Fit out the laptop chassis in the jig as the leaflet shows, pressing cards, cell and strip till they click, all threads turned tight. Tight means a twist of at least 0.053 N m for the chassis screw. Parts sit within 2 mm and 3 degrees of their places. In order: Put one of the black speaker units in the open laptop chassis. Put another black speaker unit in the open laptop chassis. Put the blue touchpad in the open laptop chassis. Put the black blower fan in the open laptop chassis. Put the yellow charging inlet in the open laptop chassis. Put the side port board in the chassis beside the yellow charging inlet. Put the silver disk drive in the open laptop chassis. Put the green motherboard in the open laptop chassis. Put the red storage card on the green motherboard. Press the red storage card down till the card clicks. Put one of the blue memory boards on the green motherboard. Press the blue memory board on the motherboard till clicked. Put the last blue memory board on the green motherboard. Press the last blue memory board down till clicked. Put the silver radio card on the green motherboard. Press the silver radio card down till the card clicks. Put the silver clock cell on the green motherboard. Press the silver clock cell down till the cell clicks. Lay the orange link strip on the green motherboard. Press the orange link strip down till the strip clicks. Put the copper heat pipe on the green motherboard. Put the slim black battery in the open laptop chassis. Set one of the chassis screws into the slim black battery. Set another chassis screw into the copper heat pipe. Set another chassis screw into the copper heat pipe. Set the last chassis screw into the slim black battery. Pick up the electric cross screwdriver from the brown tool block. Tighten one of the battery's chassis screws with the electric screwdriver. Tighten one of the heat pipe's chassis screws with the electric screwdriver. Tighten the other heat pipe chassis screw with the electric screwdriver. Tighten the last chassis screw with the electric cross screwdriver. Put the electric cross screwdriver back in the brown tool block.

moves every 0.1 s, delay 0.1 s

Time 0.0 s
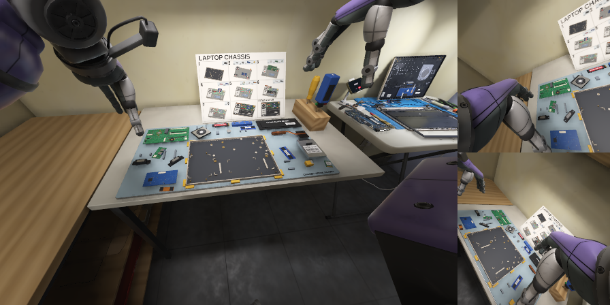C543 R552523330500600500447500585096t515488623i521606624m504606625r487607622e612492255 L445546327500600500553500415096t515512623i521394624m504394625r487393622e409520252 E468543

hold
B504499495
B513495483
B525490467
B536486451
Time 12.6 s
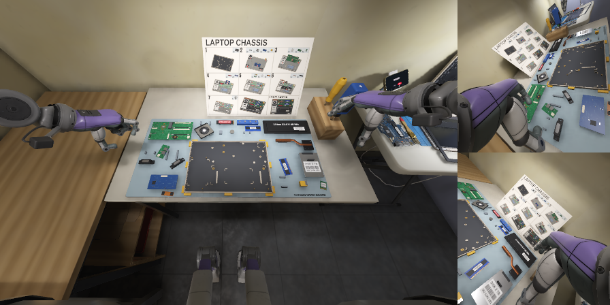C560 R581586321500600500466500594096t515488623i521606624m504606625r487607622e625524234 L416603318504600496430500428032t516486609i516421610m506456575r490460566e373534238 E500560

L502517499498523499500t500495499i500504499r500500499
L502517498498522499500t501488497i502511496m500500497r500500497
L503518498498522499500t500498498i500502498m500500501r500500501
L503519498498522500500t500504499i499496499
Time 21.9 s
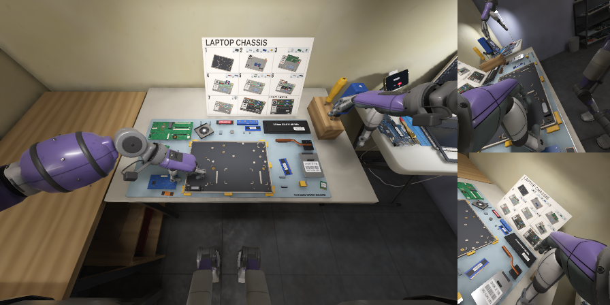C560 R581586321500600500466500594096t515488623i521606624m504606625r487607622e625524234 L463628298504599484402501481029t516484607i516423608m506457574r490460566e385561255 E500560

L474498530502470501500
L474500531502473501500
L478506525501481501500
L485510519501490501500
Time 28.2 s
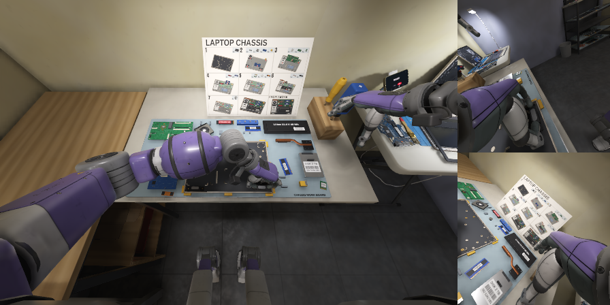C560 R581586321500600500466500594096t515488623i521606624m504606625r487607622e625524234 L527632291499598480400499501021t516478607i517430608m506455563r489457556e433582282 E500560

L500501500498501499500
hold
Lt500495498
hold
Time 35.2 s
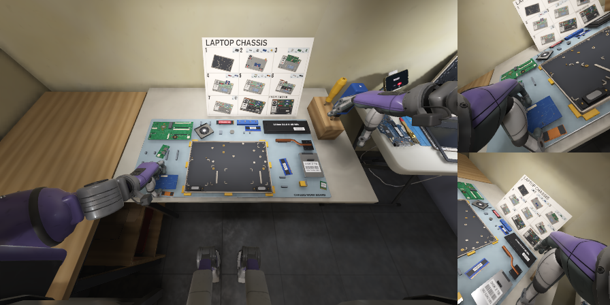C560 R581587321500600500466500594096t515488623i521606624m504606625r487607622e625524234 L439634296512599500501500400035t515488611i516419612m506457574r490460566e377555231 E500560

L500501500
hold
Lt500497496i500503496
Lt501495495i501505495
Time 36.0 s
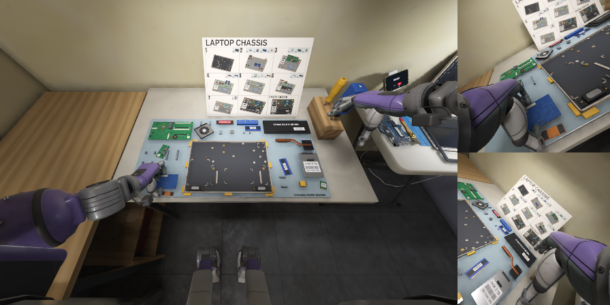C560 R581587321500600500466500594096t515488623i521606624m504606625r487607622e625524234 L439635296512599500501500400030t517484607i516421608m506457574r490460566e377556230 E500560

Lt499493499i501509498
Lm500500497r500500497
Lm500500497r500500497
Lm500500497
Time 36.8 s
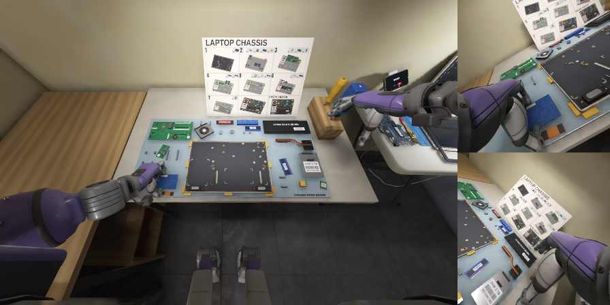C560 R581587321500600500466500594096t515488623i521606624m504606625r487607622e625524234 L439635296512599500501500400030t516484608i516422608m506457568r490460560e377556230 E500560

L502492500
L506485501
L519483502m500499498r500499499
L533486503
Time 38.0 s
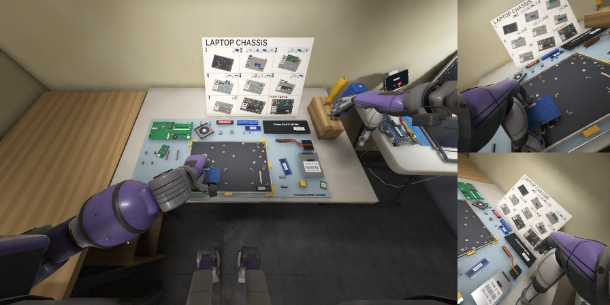C560 R581586321500600500466500594096t515488623i521606624m504606625r487607622e625524234 L481628300512599500501500400030t516484608i516422609m506456563r490458556e406590243 E500560

L553504504e552519516
L547507504e545513512
L533513502e531509505
L518516501e515504500
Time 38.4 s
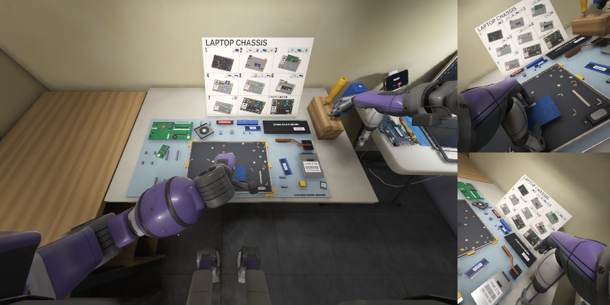C560 R581587321500600500466500594096t515488623i521606624m504606625r487607622e625524234 L502629302512599500501500400030t516484608i516422609m506456563r490458556e428599250 E500560

L506512500
L501505500
hold
hold
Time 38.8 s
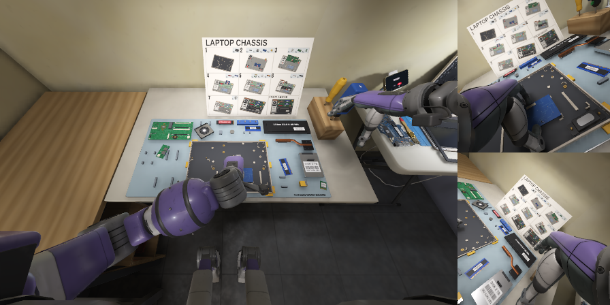C560 R581587321500600500466500594096t515488623i521606624m504606625r487607622e625524234 L507634302512599500501500400030t516484608i516422609m506456563r490458556e432600250 E500560

hold
L499501500500500499500
L499502499500500498500
hold
L500501500501500499500
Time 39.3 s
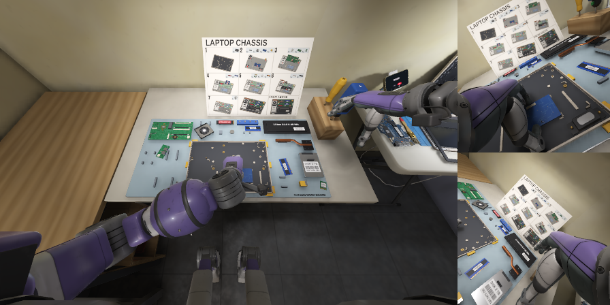C560 R581587321500600500466500594096t515488623i521606624m504606625r487607622e625524234 L507635302514599500501500400030t516484608i516422609m506456563r490458556e431600249 E500560

hold
hold
hold
L500502500
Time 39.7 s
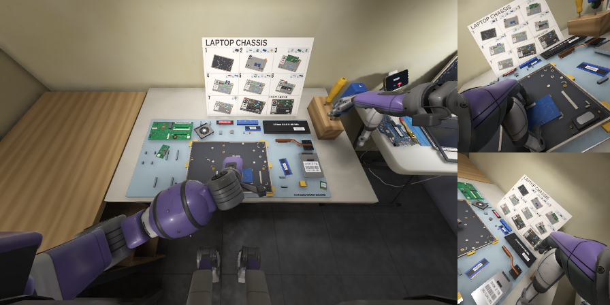C560 R581587321500600500466500594096t515488623i521606624m504606625r487607622e625524234 L507635302514599501501501400030t516484608i516422609m506456563r490458556e431600249 E500560

L500504500499500500500
hold
L500501500
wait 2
Lt500496500i500505499
Lt499500500i500501500
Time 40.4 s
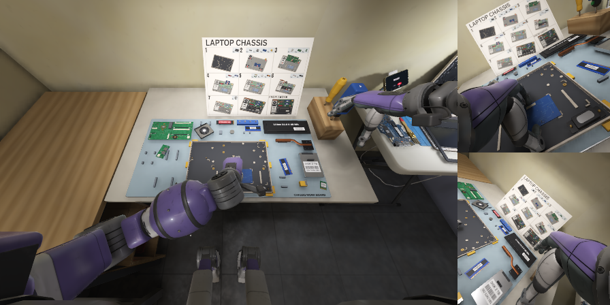C560 R581587321500600500466500594096t515488623i521606624m504606625r487607622e625524234 L507636302515599500501500400030t516484608i516422609m506456563r490458556e431600249 E500560

Lt500501501i500499501
Lt500502502i500498503
Lt500503504i500497504
hold
Li500497503
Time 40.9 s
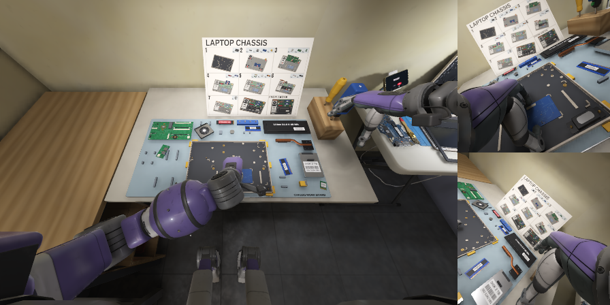C560 R581587321500600500466500594096t515488623i521606624m504606625r487607622e625524234 L507635302515599500501500400031t516485610i516421611m506456563r490458556e431600249 E500560

hold
Lt499504502i499497502
hold
L500502500
L500499499t500504502
L499497500i500497501
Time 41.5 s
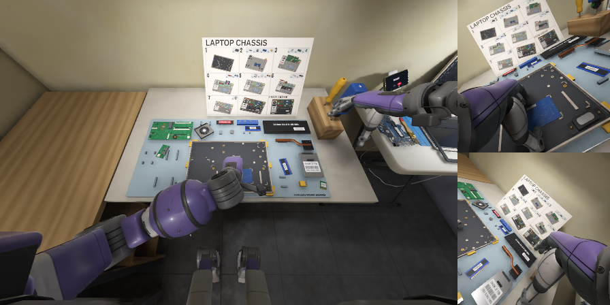C560 R581587321500600500466500594096t515488623i521606624m504606625r487607622e625524234 L507635302515599500501500400033t515486611i515420613m506456563r490458556e431600249 E500560

L500498500t500503501i500498500
Lt500500499i500501499m500501503r500501502
Lm500500506r500501505
Lm500500506r500502506
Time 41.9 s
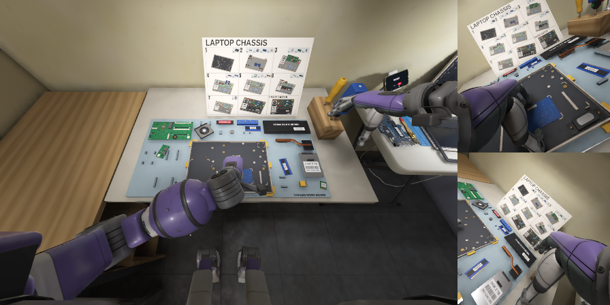C560 R581587321500600500466500594096t515488623i521606624m504606625r487607622e625524234 L507634302514599500501500400038t515489613i515417614m506456564r490458556e431600249 E500560

R500499500 L500499500m500500506r500501506
Re500502499 L500498500m500500505r500501505e500506503
R500499500e500505498 Lm500500504e501512504
Re500507498 Lr500500502e502517505
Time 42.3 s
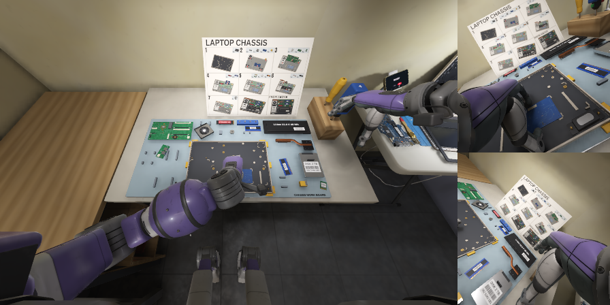C560 R581586321500600500466500594096t515488623i521606624m504606625r487607622e625524233 L507634302515599500501500400036t515488612i515418613m506457571r490460564e431601249 E500560

R500499500e500507498 L500500501e502516505
R500501500e500507499 Lm500500501e502514504
Re500504498 L500500500
R500500500
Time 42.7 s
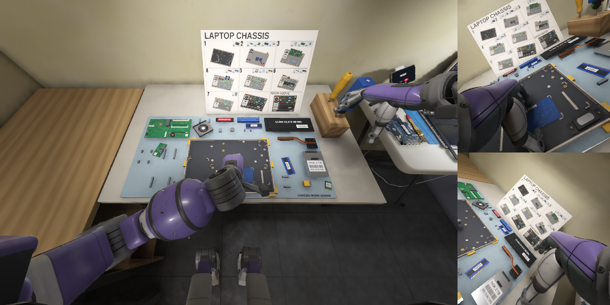C560 R583573317500600500466500594096t515488623i521606624m504606625r487607622e626514229 L508620299515599500501500400036t515488612i515418613m506456574r490460566e433593248 E500560

L500500500
hold
hold
hold
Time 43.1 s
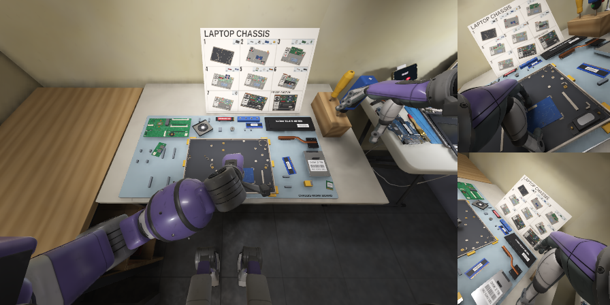C560 R582577318500600500467500594096t515488623i521606624m504606625r487607622e625518229 L508624300515599500500500400036t515488612i515418613m506456574r490460566e432599250 E500560

L498492502t500499499i500500499
L495484507500499499500
L487482519500496498500
L479486530500493497500
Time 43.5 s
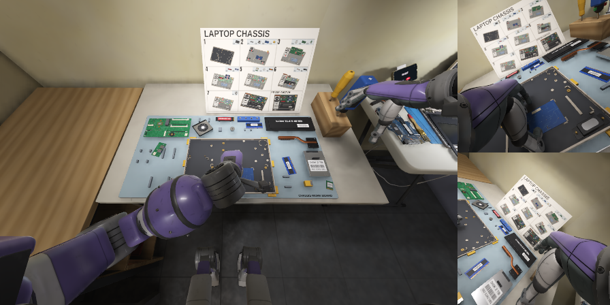C560 R583577318500600500467500594096t515488623i521606624m504606625r487607622e625518229 L507620302516599500501500400035t515487611i515419612m506456574r490460566e432598251 E500560

L474492536500489496500e488493509
L473496537501486494500e488494506
L473498537502484493500
L473499536502483492500
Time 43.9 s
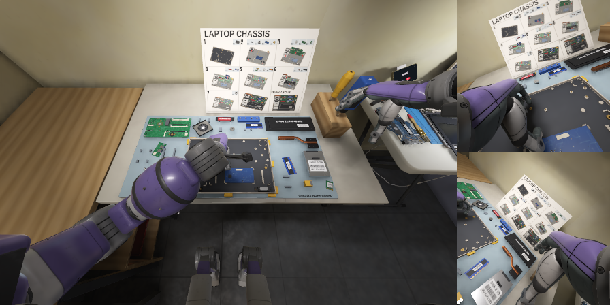C560 R583577318500600500467500594096t515488623i521606624m504606625r487607622e625518229 L496617317522597504517500402035t515487611i515418612m506456574r490460566e428596255 E500560

L473499536502482492500
L474499536503482493500
L473499537504483494500e499498505
L474500536504485494500e498496507
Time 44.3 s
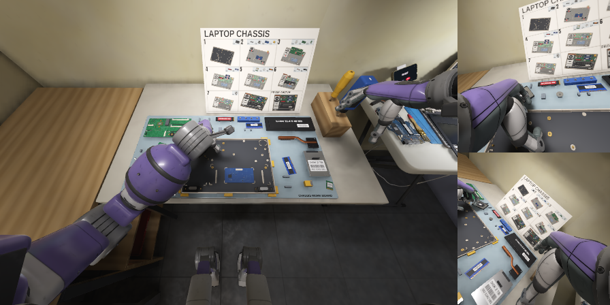C560 R582577318500600500467500594096t515488623i521606624m504606625r487607622e625518229 L486616332531594513541499409035t515487611i515418612m506456574r490460566e427596255 E500560

L473501537503487495500
L475502536503490496500
L481507527502494498500
L488511516
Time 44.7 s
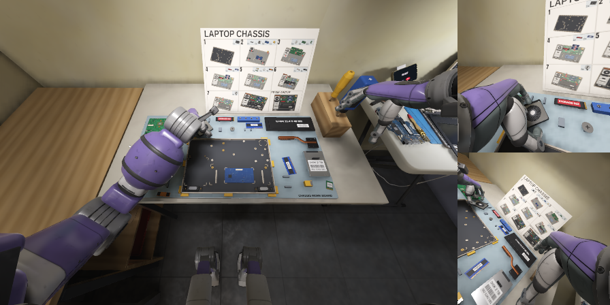C560 R583577318500600500467500594096t515488623i521606624m504606625r487607622e625518229 L475617348534591522556500417035t515487611i515418612m506456574r490460566e427594259 E500560

L494509507
L498504502
hold
hold
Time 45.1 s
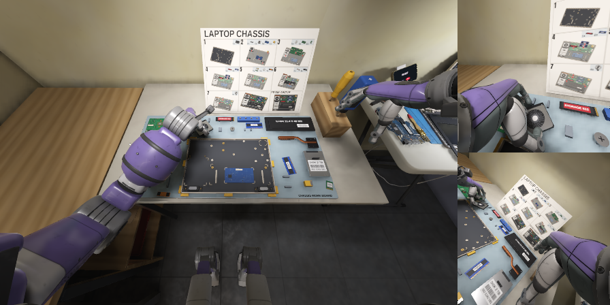C560 R583577318500600500467500594096t515488623i521606624m504606625r487607622e625518229 L473620351534591523557500418035t515487611i515418612m506456574r490460566e427593260 E500560

hold
L501506500
L501511500501500501500
L501512500
L500509500
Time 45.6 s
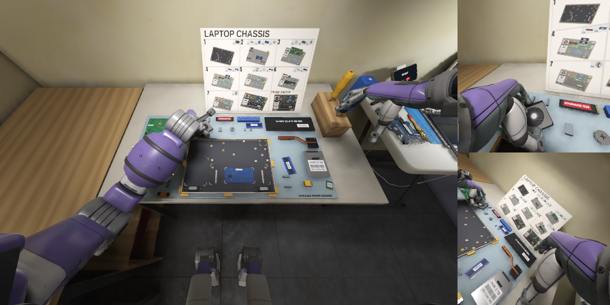C560 R583577318500600500467500594096t515488623i521606624m504606625r487607622e625518229 L473623351533591524557501418035t515487611i515418612m506456574r490460566e427594259 E500560

L500505500
hold
hold
Lt500499498i500502498
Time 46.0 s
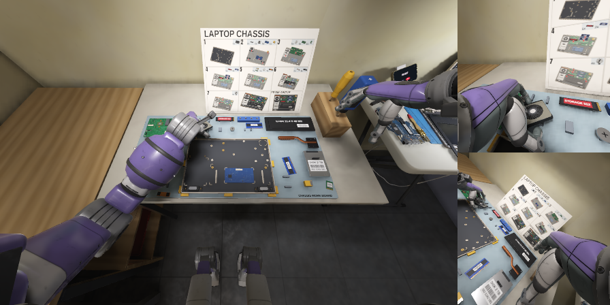C560 R582577318500600500467500594096t515488623i521606624m504606625r487607622e625518229 L473624351533591524557501418035t515487611i515418612m506456574r490460566e427594258 E500560

Lt501496496i501505496
Lt501496496
Lt500501500i500501499
Lt499499501i500503500m500500499
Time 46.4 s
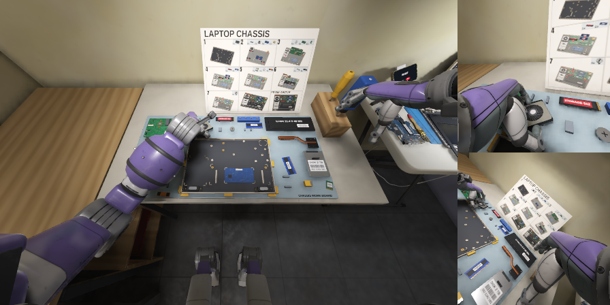C560 R582577318500600500467500594096t515488623i521606624m504606625r487607622e625518229 L473624351533591524557501418031t516484607i516421609m506456574r490460566e427594258 E500560

Lt499496501i500506499m500500497r500499498
Lt500494500i501506499r500500497
Lt501493499i501506498m500500497
Li501507498m500500497r500500497
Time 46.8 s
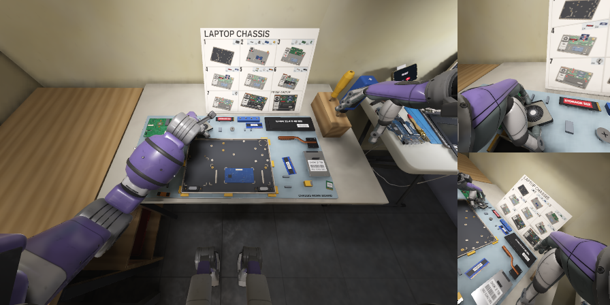C560 R582577318500600500467500594096t515488623i521606624m504606625r487607622e625518229 L473624351533591524557501418031t515485609i516422609m506456572r490460563e427594258 E500560

Lt501493499i501508498m500500497r500500497
Lt500492498m500500497
Lm500500497r500500497
L500497500
L500492499t500493499i501509497m500500497r500499497
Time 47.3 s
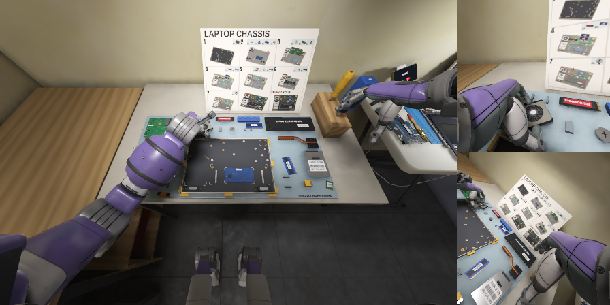C560 R582577318500600500467500594096t515488623i521606624m504606625r487607622e625518229 L473624351533591524557501418030t516484608i516422609m506456568r490460560e427594258 E500560

L499488499500502500500
L499487498500506500500m500500497e489494504
L499490497500510500500m500499498r500499499e483493502
L499492495500514500500
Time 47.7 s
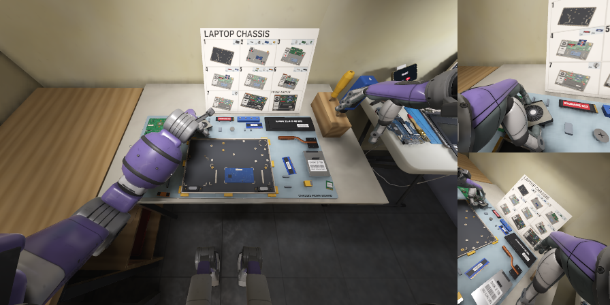C560 R582577318500600500467500594096t515488623i521606624m504606625r487607622e625518229 L473620350534591523554501416030t516484608i516422609m506456565r490459557e425593259 E500560

L498495495500517499500
L498496496500519499500r500499499
L498498496500520499500
L499498496500520499500
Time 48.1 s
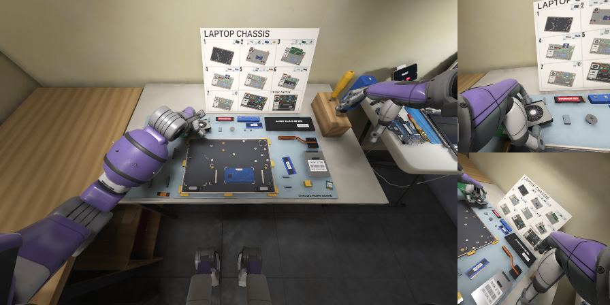C560 R582577318500600500467500594096t515488623i521606624m504606625r487607622e625518229 L473618348538591514533501406031t516484608i516422609m506455563r490458556e417590259 E500560

L499498496500520499500
L499498497500519500500
L499499497500519500500
L499500497500520499500
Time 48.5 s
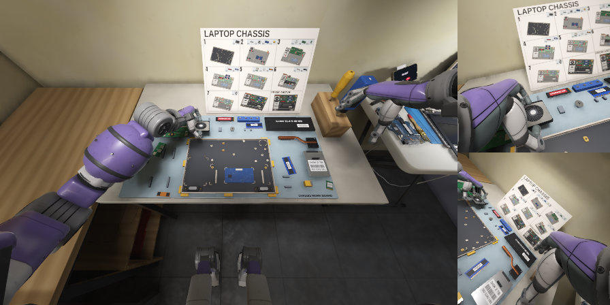C560 R582577318500600500467500594096t515488623i521606624m504606625r487607622e625518229 L473617346541591503505501400031t516484608i516422609m506455563r490457556e409584260 E500560

L499499497500520499500
L499499497500520499500
L499499498499520499500
L500499498499519499500
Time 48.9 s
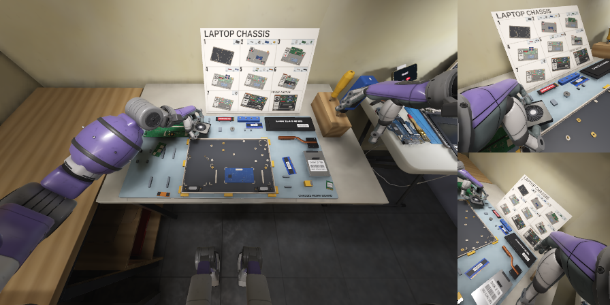C560 R583577318500600500467500594096t515488623i521606624m504606625r487607622e625518229 L472617344541591491477501403031t516484608i516422609m506455563r490457556e404578263 E500560

L500499498500519500500
L500500497500520500500
L500500497500520500500
L500500497500520499500
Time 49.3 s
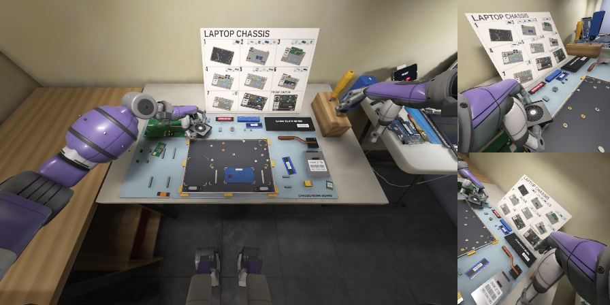C560 R582577318500600500467500594096t515488623i521606624m504606625r487607622e625518229 L472617343537591480451501413031t516484608i516422609m506455563r490457556e404575268 E500560

L500499498499520499500
L500500498499520500500
L501499498500520500500
L501500497500519500500
